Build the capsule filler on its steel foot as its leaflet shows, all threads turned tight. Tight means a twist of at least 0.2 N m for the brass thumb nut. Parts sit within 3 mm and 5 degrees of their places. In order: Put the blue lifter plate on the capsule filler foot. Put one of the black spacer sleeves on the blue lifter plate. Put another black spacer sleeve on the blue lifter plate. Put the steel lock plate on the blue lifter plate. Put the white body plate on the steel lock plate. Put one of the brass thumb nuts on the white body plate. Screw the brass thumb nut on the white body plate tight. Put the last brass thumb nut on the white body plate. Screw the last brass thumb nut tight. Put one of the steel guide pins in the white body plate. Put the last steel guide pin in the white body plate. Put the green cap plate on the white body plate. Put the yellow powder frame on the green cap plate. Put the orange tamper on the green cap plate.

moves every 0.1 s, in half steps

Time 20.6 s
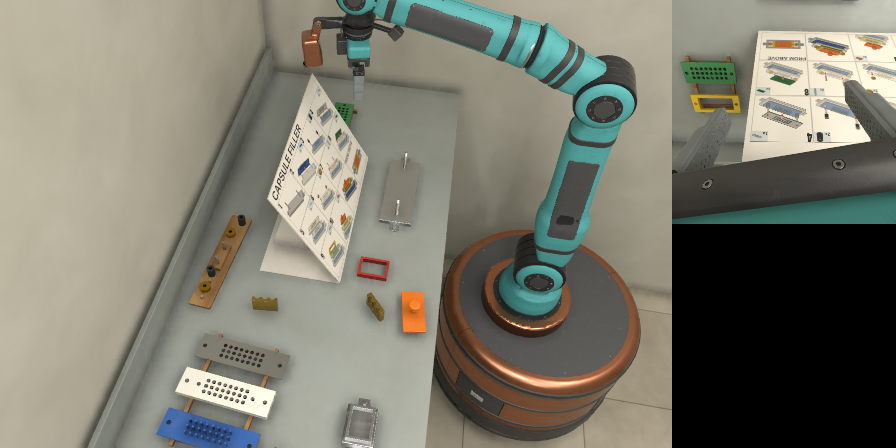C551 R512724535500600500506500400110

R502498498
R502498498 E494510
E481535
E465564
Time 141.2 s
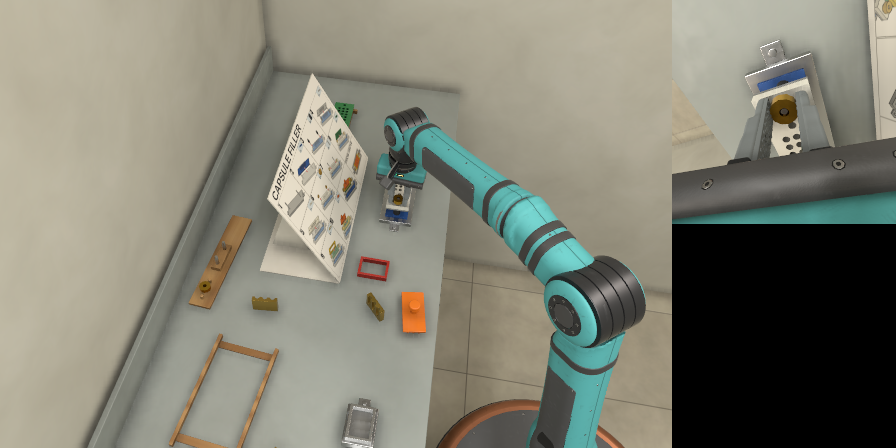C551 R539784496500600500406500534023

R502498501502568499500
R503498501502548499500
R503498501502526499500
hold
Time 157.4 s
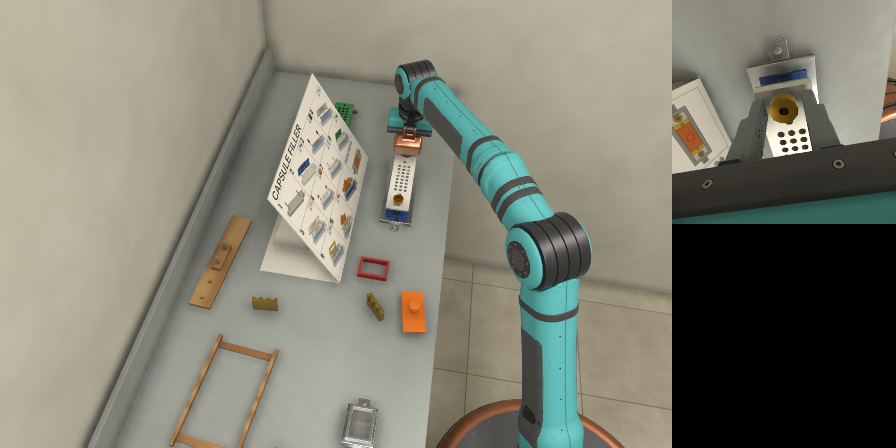C551 R547783538500600500599500485034

R502496498500478500500
R502496498500546500500
R502496498500598500500
R502496498500628500500
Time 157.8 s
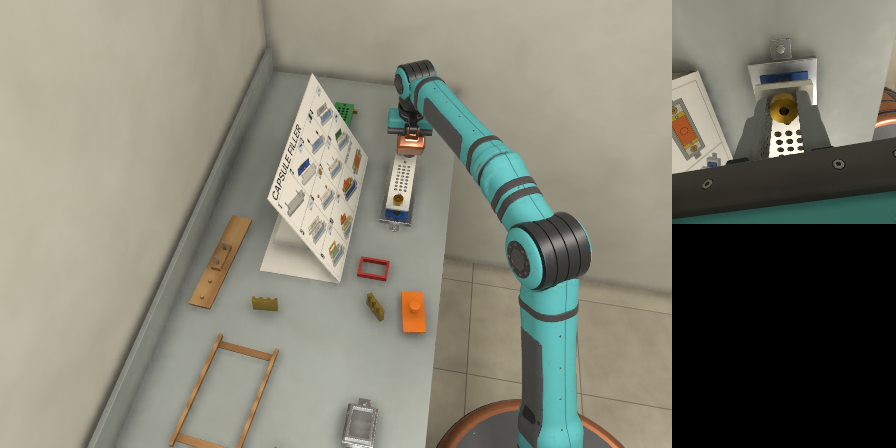C551 R547783538500600500599500485025

R502496498500640500500
R502496499500642500500
R502496499500644500500
R501496499500644500500
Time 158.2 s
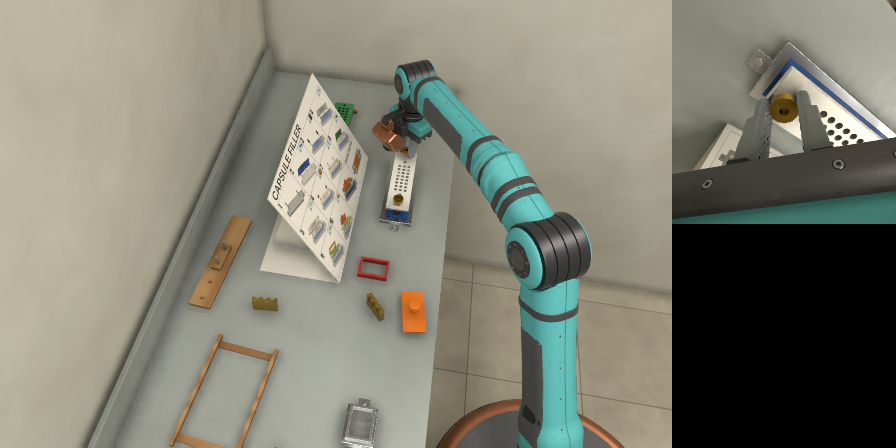C551 R547783538500600500557500418025

R501496498500644500500
R503496499500644500500
R502496498500644500500
R502496498500644500500
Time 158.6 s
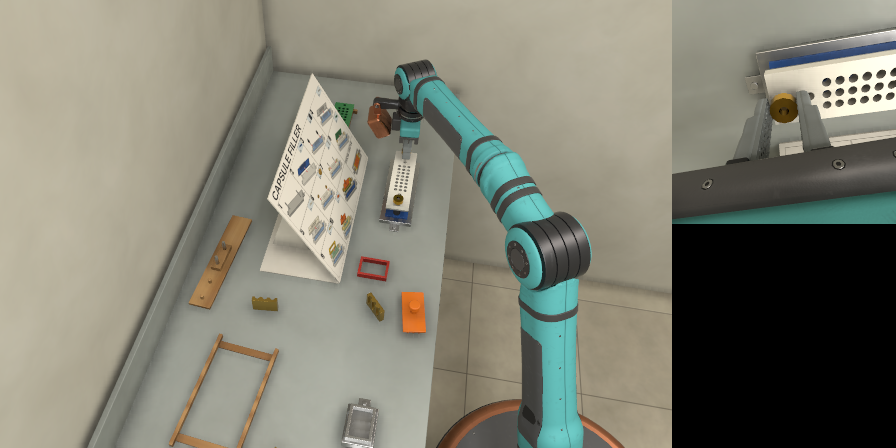C551 R547783538500600500478500402025

R502496500500642500500
R502496499500642500500
R502496499500644500500
R501496499501644499500
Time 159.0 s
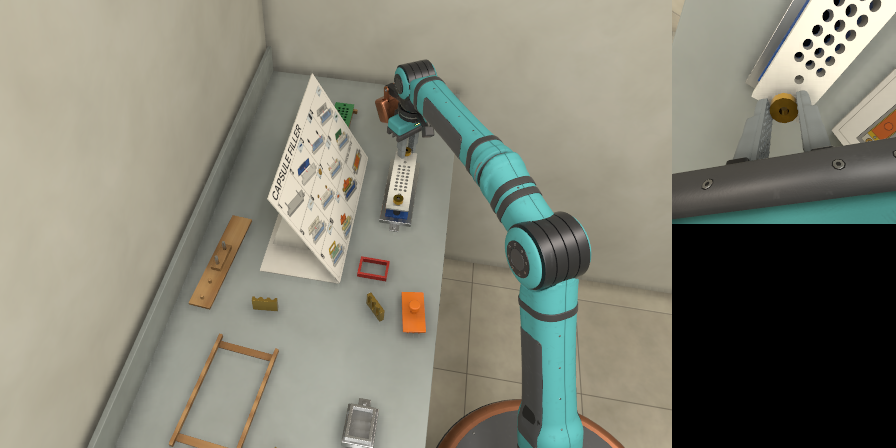C551 R547783538500600499414500449025

R503496499501644498500
R503496499502644501500
R502496498502644500500
R502496500502644500500
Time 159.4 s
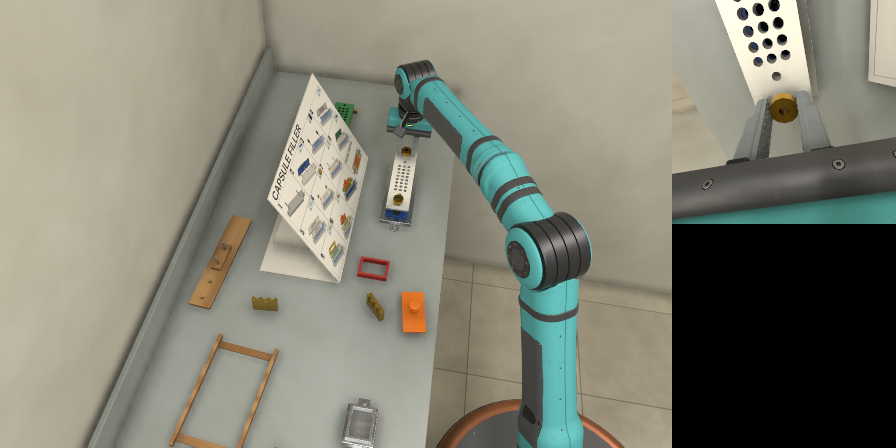C551 R547783538500600500404500530025

R502496499500642500500
R502496499500642500500
R502496499500644500500
R503496500500644500500
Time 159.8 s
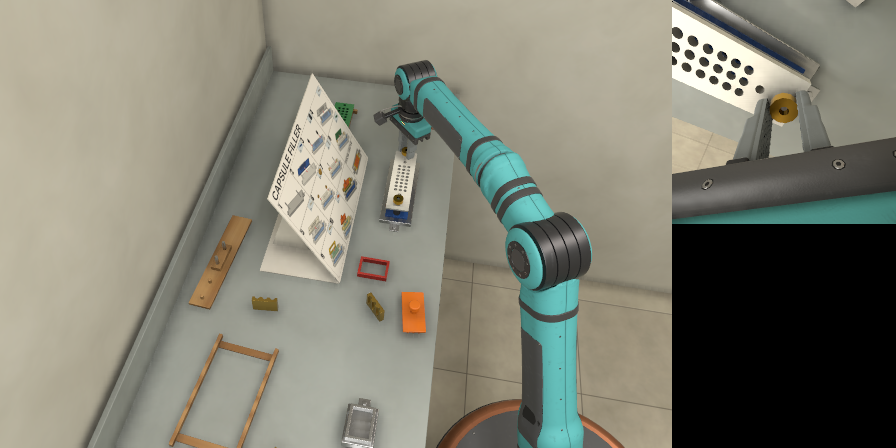C551 R547783538500600500456500590025

R503496499500644500500
R502498499500644500500
R502498498500644500500
R502498500500644500500
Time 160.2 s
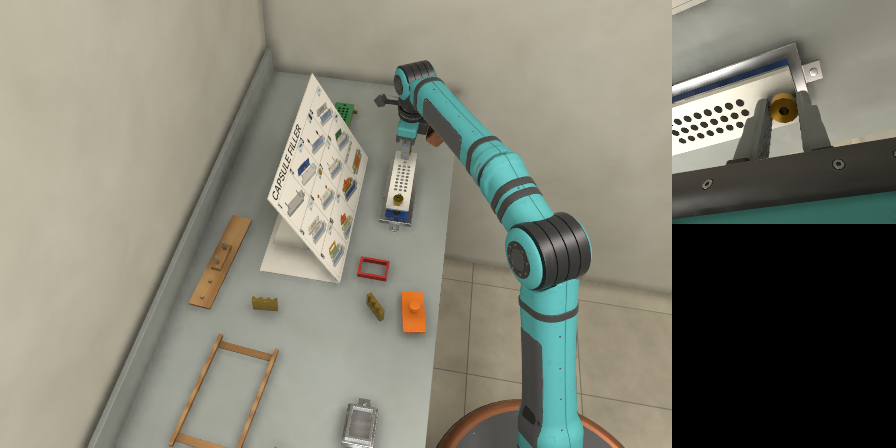C551 R547783538500600500537500593025

R502498499500630500500
R502496499500588500500
hold
hold
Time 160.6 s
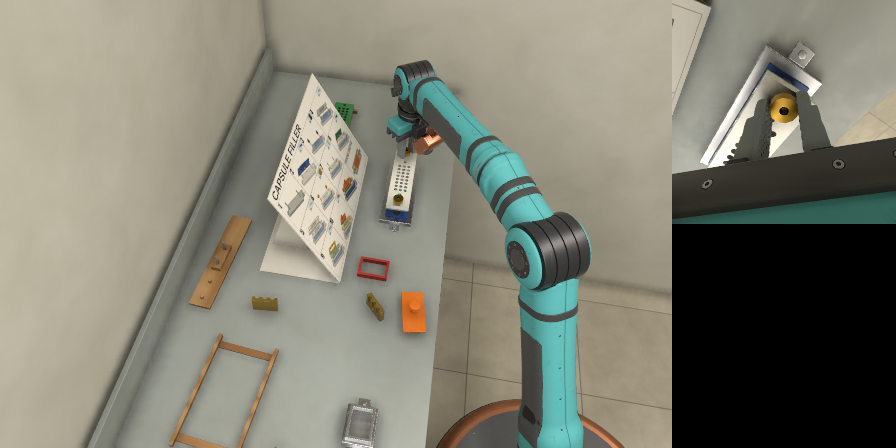C551 R547783538500600500582500558025

hold
hold
R503496499500454500510
R503496499500408500509
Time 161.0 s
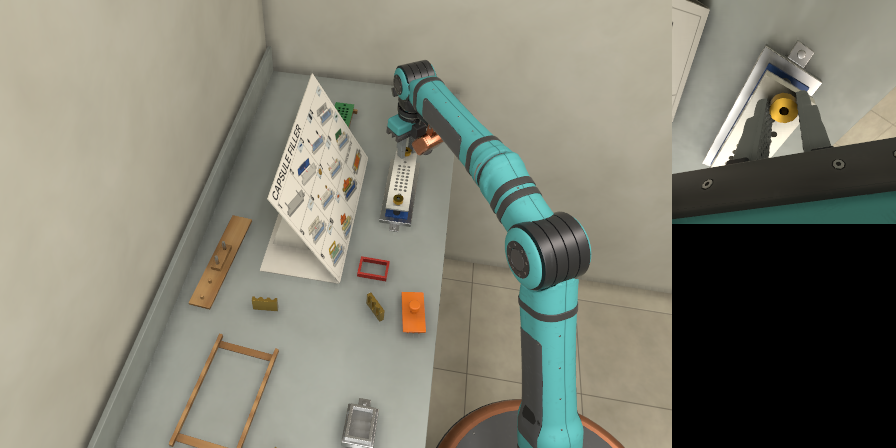C551 R547783538500600500580500560030

R503498500499372502500
R503498497500360500500
R502498496500358500500
R501496497501356502500
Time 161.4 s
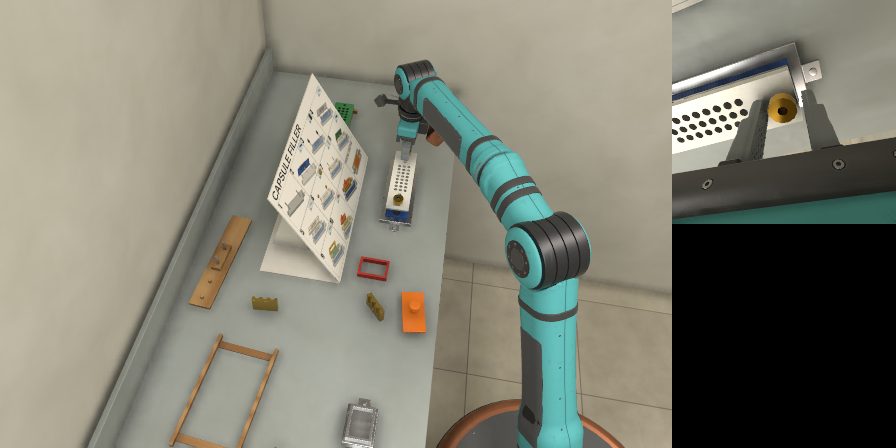C551 R547783538500600500516500599034

R502496498500356502500
R502496498500356500500
R502498499502356500500
R501498498502356501500
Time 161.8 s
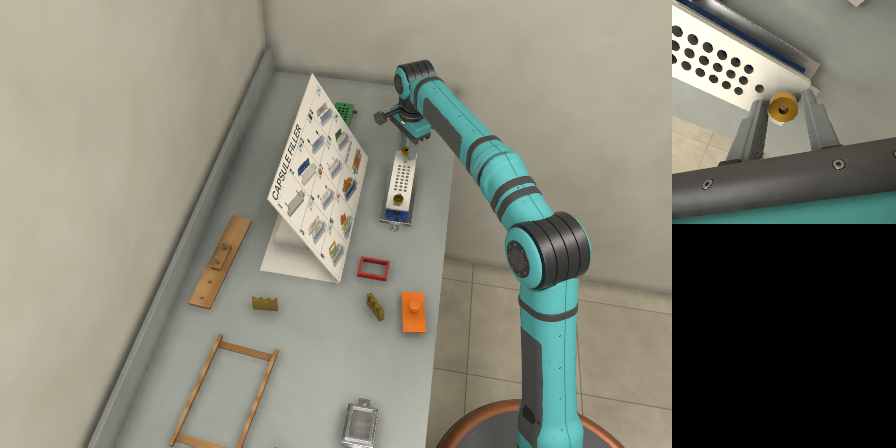C551 R547783538500600500438500579034

R501498498500356500500
R502496499500356500500
R501496497500356500500
R503496497501356502500
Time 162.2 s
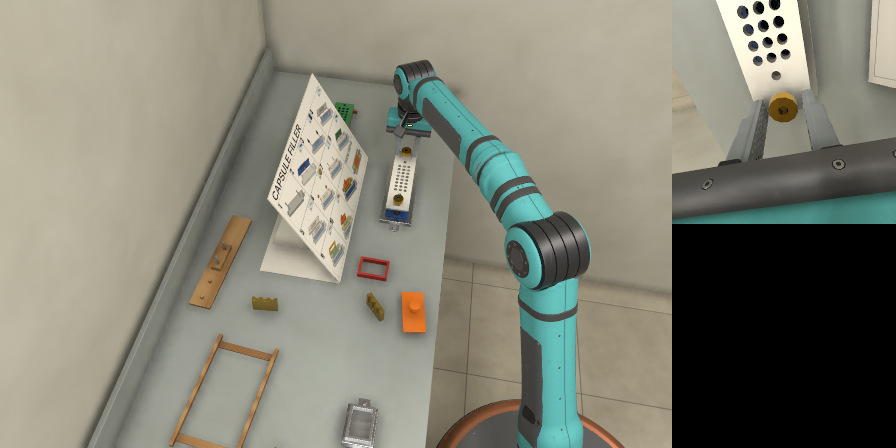C551 R547783538500600500400500508034

R504496498500356502500
R502496498500356500500
R503498499500356500500
R501498498500356500500
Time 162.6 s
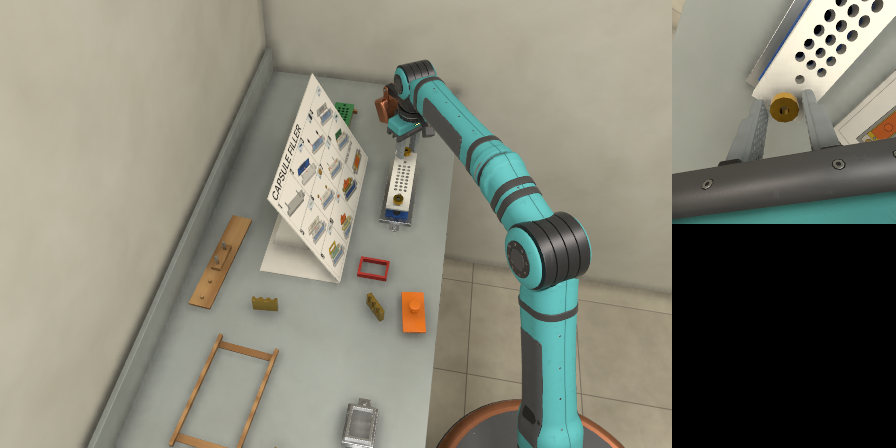C551 R547783538500600500420500440034

R501498499500356500500
R502496499501356502500
R502496499501356502500
R504496497500356500500
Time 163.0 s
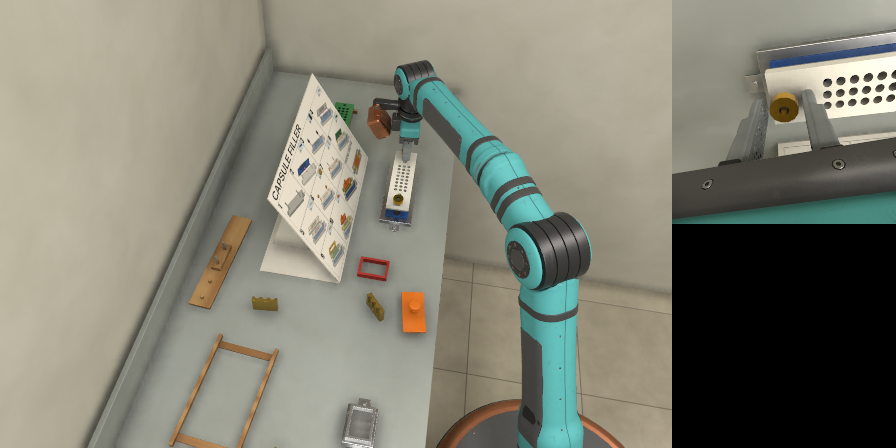C551 R547783538500600500501500400034

R502498498500356500500
R502498498500356500500
R503498499500356500500
R503496500500356500500
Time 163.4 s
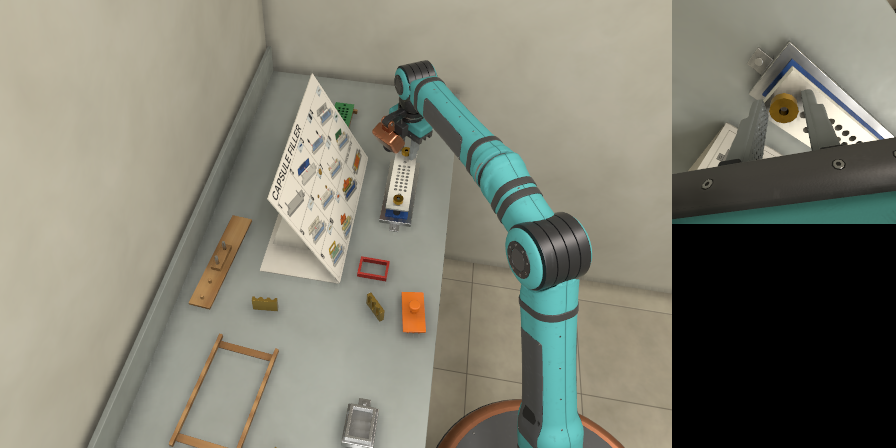C551 R547783538500600500574500433034

R501496499500354500500
R501496497500364500479
R501498497500406500500
R502498498500460500500
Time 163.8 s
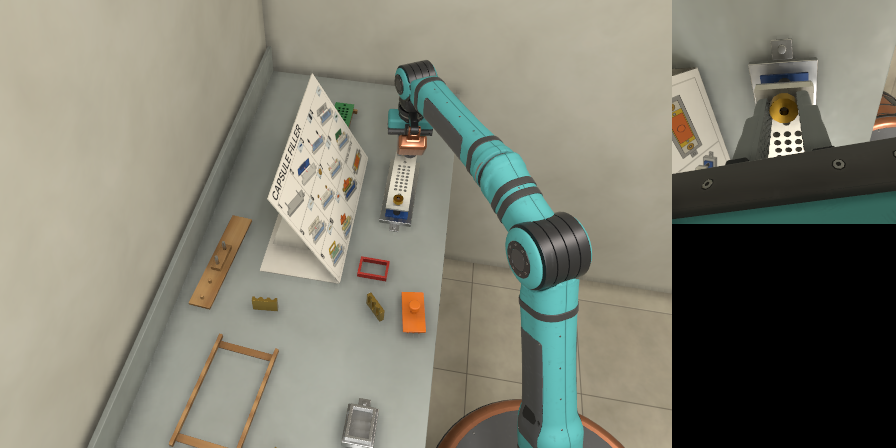C551 R547783538499600500600501503025

R502498498500532498500
R502498498500588500500
R502498498500626500500
R502498498500640500500
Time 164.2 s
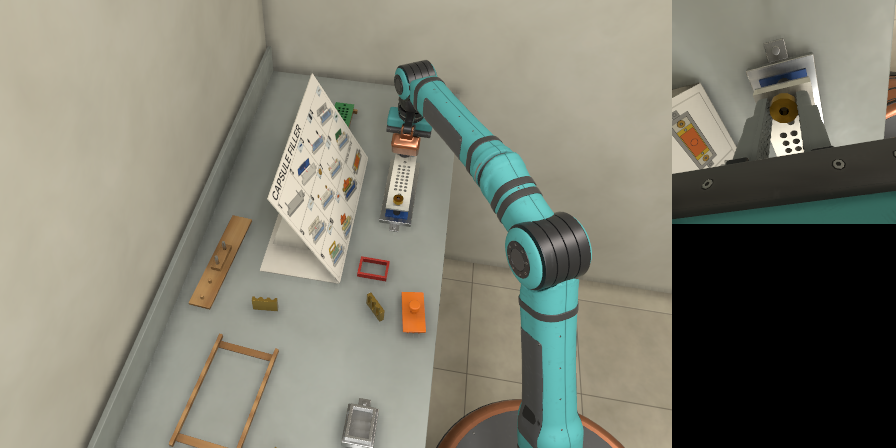C551 R547783538500600500595500469025

R501498497500642500500
R502498499500642500500
R502498499500644500500
R501498498500644500500
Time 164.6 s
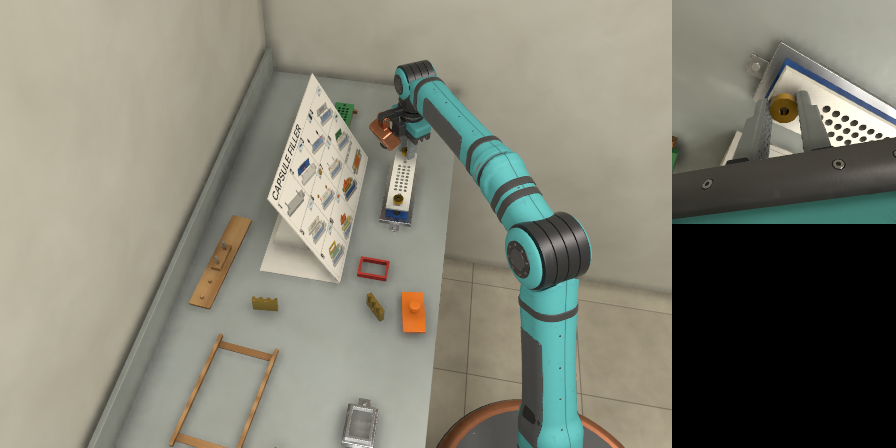C551 R547783538500600500552500414025

R501498498500644500500
R502498499500644500500
R502498498500644500500
R502498500502644500500
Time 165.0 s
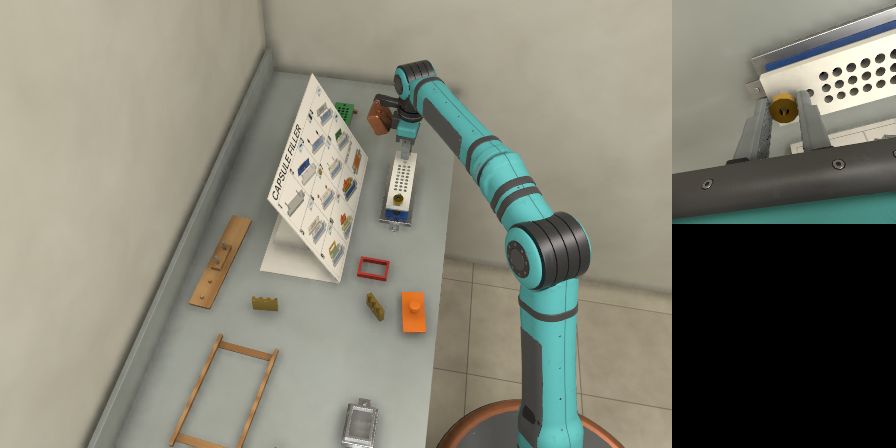C551 R547783538500600500462500407025

R502498499502642499500
R502498499501642502500
R501498499501644501500
R503498499500644500500
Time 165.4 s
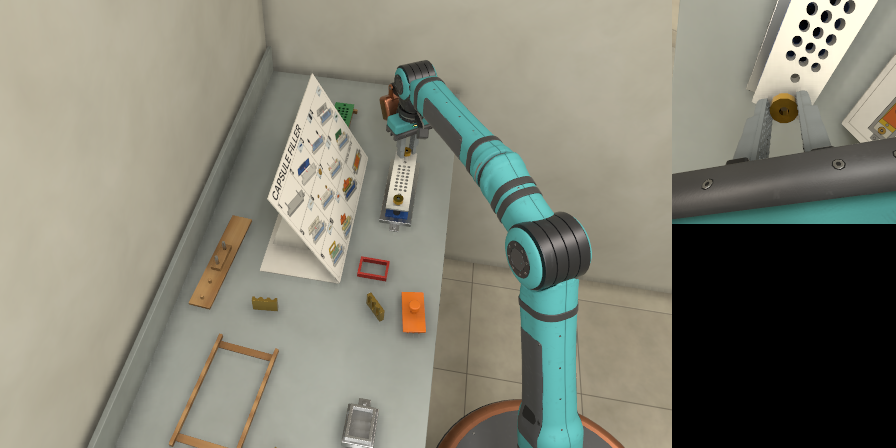C551 R547783538500600500411500455025

R503498499500644500500
R502498500500644500500
R502498500500644500500
R502498499500644500500
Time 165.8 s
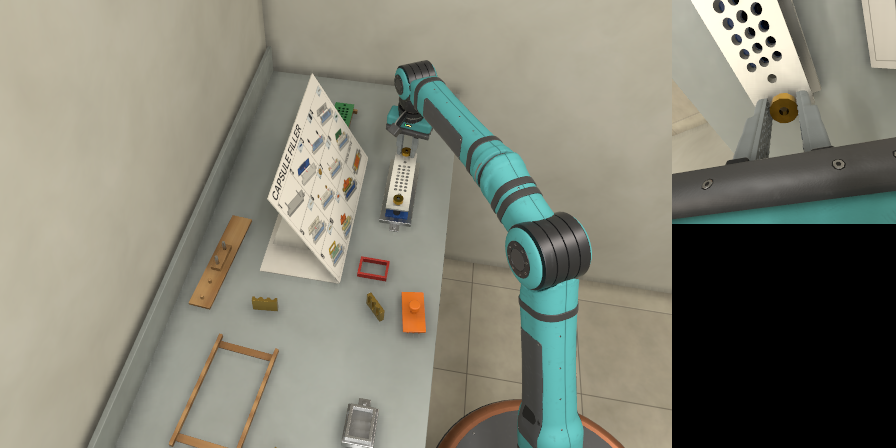C551 R547783538500600500407500536025

R502498499500644500500
R503498500500642500500
R503498500500642500500
R503498499500644500500
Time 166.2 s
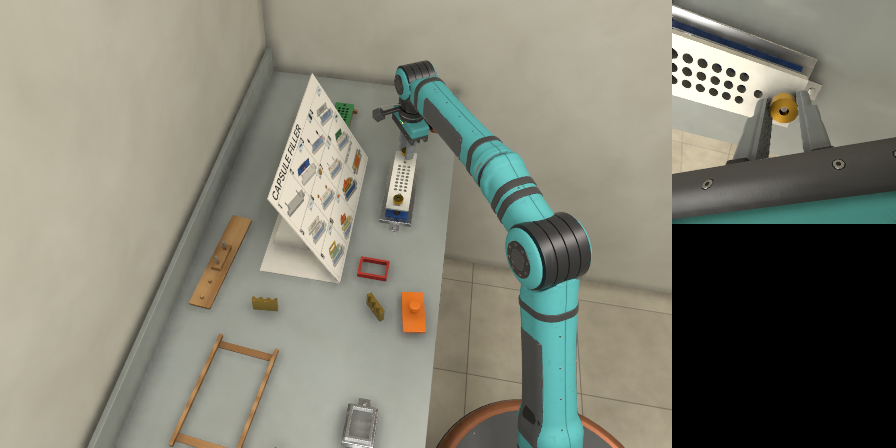C551 R547783538499600500463500593025

R502498499500644500500
R502498498500644500500
R504498499500644500500
R504498499498636501500
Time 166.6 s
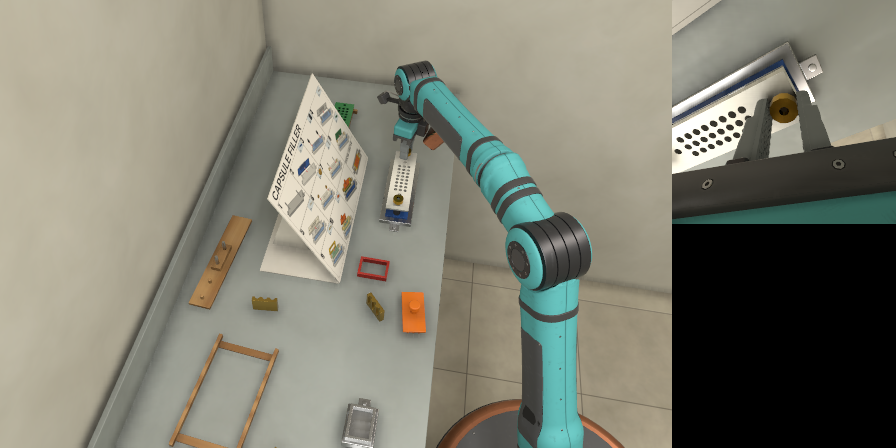C551 R547783538500600501552500585025

R503498498498598501500
hold
R504498498500520500500
hold
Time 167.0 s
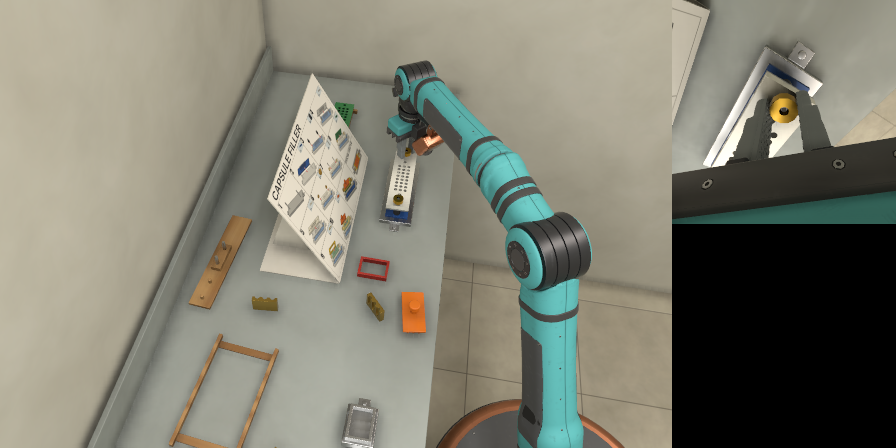C551 R547783538500600500583500556025

hold
hold
R501496498
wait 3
R504498498500454500510
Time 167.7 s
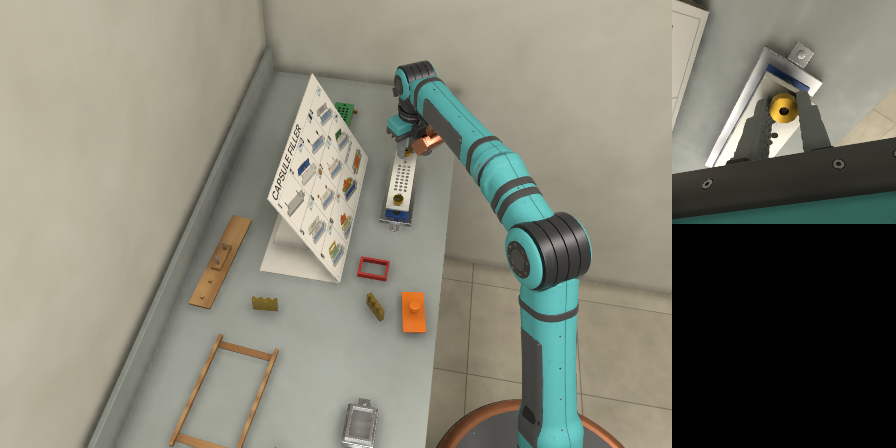C551 R547783538500600500583500555025

R504498498500410500509
R504498498500374500500
R501496499500362500500
R502496499500358500500
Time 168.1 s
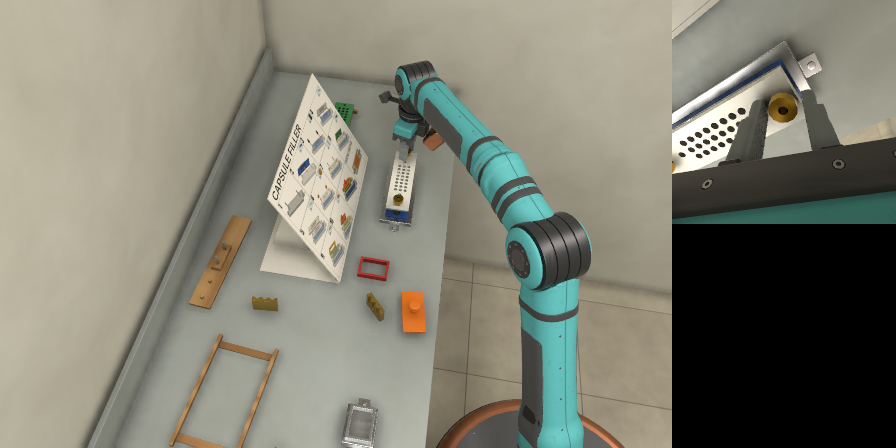C551 R547783538500600500538500592034

R501496497500356500500
R502498498502356500500
R502498498502356500500
R502496499502356500500
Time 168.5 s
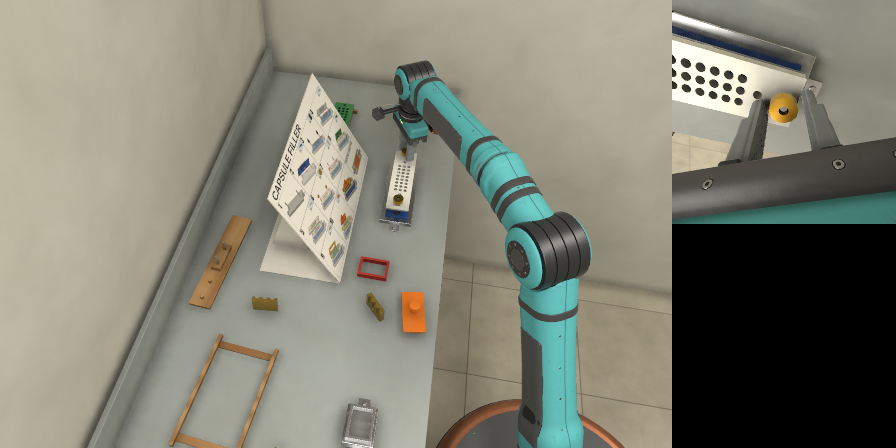C551 R547783538500600500458500591034

R501496498500356500500
R501496498500356500500
R502498499500356500500
R503498498500356500500
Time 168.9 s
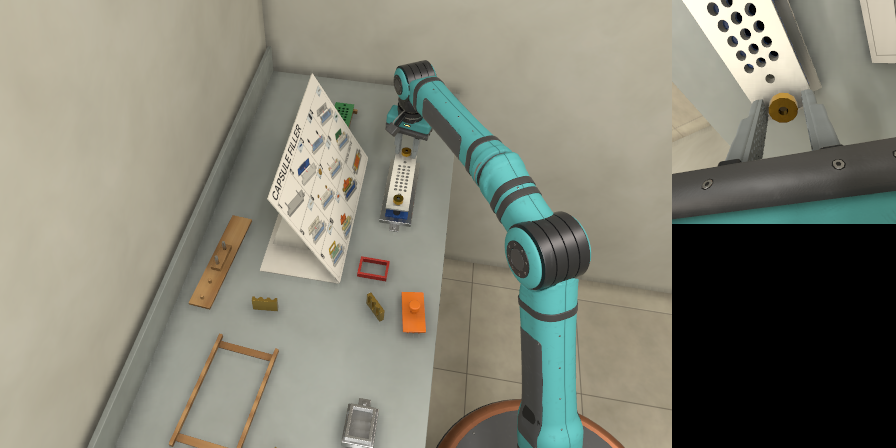C551 R547783538500600500405500530034

R503496497500356500500
R502496498500354500500
R502496498500354502500
R503498499499356502500
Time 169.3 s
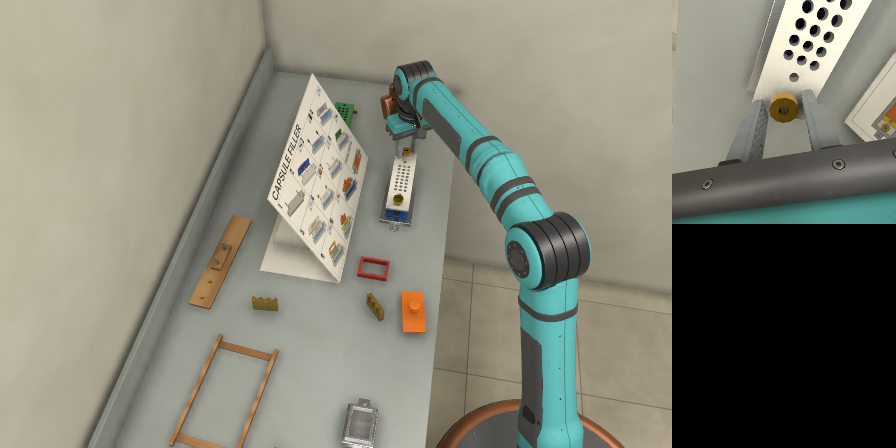C551 R547783538500600500414500450034

R503498499499356502500
R501496499500356500500
R502496499500356500500
R501496497500356500500
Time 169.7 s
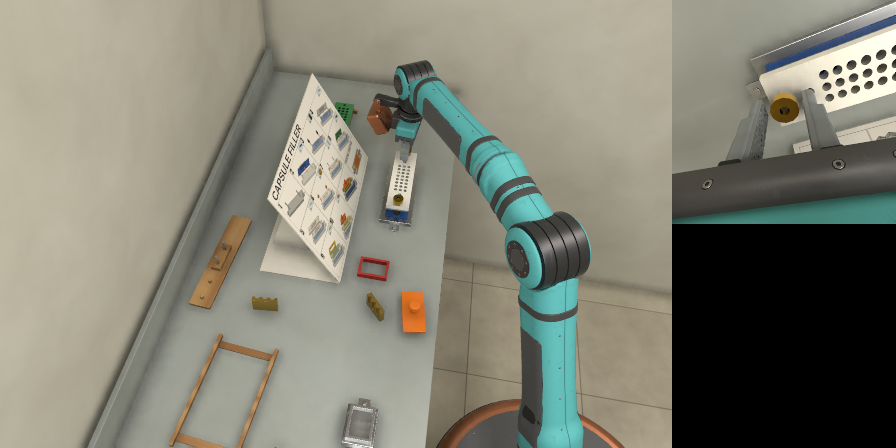C551 R547783538500600500479500402034

R502498498500356502500
R502498498500356502500
R502496498500356500500
R503496499500356500500
